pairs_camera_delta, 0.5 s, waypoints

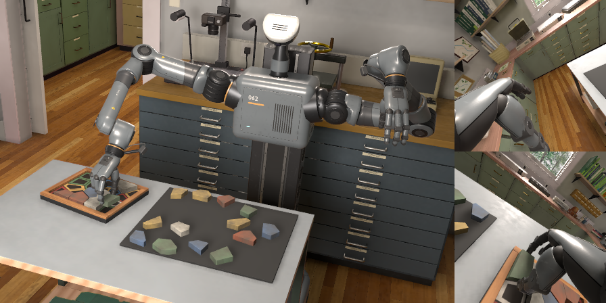R -400 148 1815, -8 94 33, -47 26 -84, 35, tips 16 10 124, 26 78 125, 6 45 64, -14 42 57. L 469 -57 1622, -6 90 42, 1 -42 91, 96, tips 17 13 122, 29 -106 123, 6 -107 125, -18 -107 121. Base. Camera 990, 6 -90 -42

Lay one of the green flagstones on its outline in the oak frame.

R: position x=-3 y=+5 z=-1 rotation rx=+0.9 ry=+0.1 rz=+1.6 grip=-15 thumb thumb_x=+1 thumb_y=+8 thumb_z=+0 index index_x=-1 index_y=-8 index_z=-1 middle middle_x=+0 middle_y=+0 middle_z=+0 ring ring_x=+0 ring_y=+0 ring_z=+0 | L: position x=+0 y=+0 z=+0 | base forward=+0 left=+0 turn_left=+0.0
